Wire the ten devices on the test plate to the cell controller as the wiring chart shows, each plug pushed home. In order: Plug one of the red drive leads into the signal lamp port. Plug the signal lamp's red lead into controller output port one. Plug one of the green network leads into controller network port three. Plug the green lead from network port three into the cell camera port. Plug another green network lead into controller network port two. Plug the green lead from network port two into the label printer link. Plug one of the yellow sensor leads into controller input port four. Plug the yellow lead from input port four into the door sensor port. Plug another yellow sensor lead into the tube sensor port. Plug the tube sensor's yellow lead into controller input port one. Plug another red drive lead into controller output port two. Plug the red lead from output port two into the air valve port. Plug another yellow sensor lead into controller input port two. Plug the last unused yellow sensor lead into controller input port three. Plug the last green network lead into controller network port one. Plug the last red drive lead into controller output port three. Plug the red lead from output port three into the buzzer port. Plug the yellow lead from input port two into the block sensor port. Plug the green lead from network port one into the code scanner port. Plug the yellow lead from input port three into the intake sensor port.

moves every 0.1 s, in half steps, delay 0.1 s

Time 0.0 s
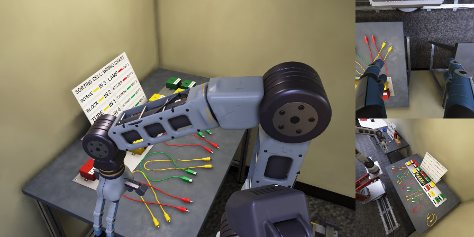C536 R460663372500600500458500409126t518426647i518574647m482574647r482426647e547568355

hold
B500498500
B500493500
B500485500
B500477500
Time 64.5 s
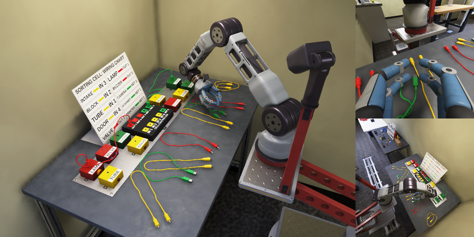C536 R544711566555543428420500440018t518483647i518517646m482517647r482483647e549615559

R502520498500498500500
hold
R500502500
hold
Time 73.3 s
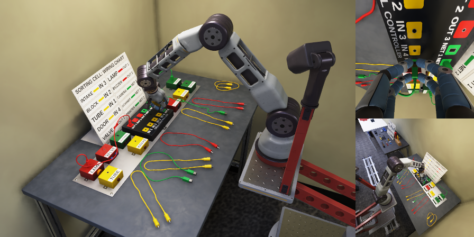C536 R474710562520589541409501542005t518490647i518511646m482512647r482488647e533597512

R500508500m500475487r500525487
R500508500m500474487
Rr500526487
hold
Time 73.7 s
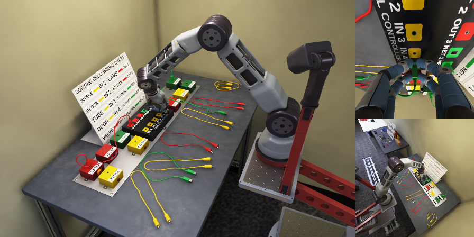C536 R474712562519589541409500542005t518490647i518511646m482512647r482488647e532598512

Rr500526487
Rm500473487
R500504500496500500500m500473486r500527486
R502502500488500505500
R502500502477502511500
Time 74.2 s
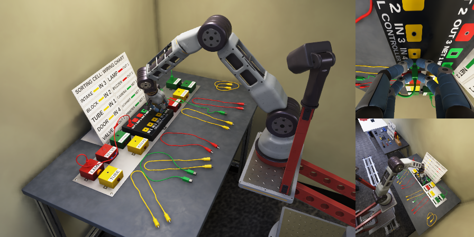C536 R474712562519590539409501542005t518490647i518511646m482512647r482488647e532598512

R502498502469502514500m500472485
R502500502469500514500r500528486
R500506502479500509500
R500512500492500503500m500472485
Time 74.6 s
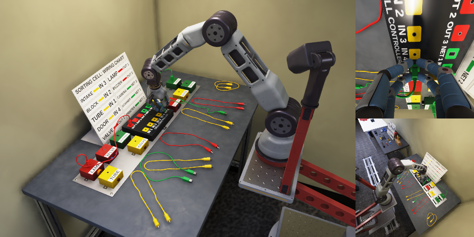C536 R474711562510597521409501543005t518490647i518511646m482512647r482488647e536595517

R500518498m500471485
R502520498r500529485
R500522498
R502516498r500530485
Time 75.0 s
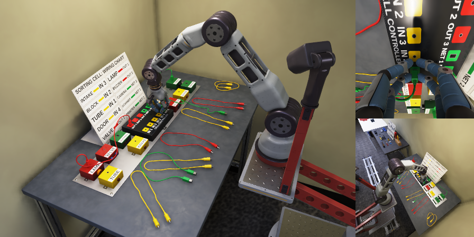C536 R474713562510598519409501542005t518490647i518511646m482512647r482488647e536596518

R502512498498500500500m500471485
hold
hold
R502504502r500531484
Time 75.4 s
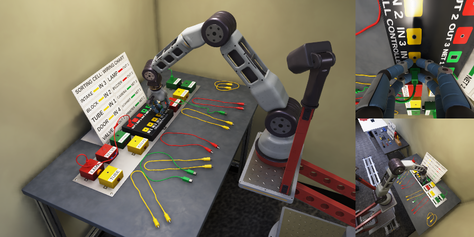C536 R474714562509598519409500542005t518490647i518511646m482512647r482488647e536596518

R502500502t500503499i500499500m500484493r500517493
R502500502t500506499i500496500m500495498r500506498
Rm500498499r500503499
Rt500504500i500496500m500498499r500502499
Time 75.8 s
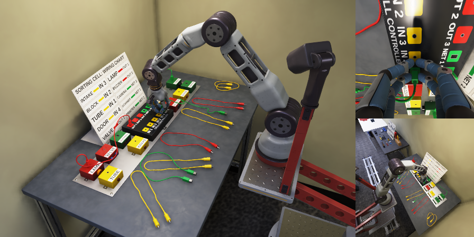C536 R474714562510598519409501542000t518494646i518509646m482513647r482487647e536596518

Rt500495500i500502500r500503499
Rt500491500i500506500m500500499r500500499
Rt500489500i500509500m500504500r500496499
Rt500490500i500510500m500506499r500493499
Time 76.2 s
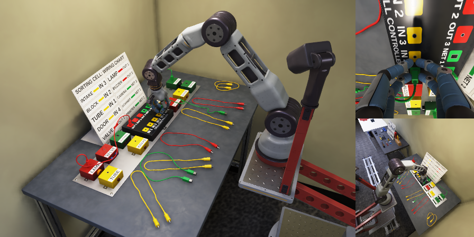C536 R474714562510598519409501542007t518488647i518511646m482514647r482486647e536596518

Rm500506499r500493499
Rm500503500r500496500
hold
hold
R500496500r500501500
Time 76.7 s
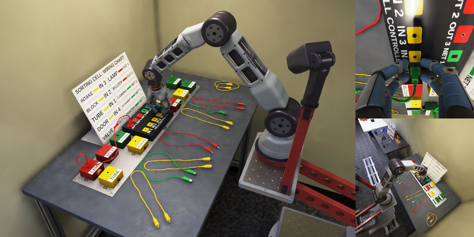C536 R474714562510598518409501542023t518481647i518519647m482520646r482480646e536596519

R500492500
R498486498
R498482498
R498480498
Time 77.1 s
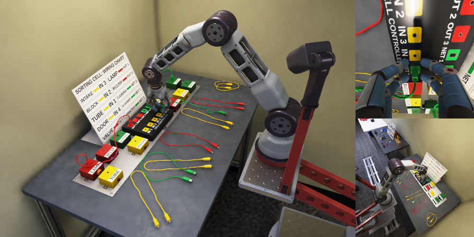C536 R474712562510598518409501542023t518481647i518520647m482520647r482480646e537595518

R500480500
R500484500
R500490500
hold
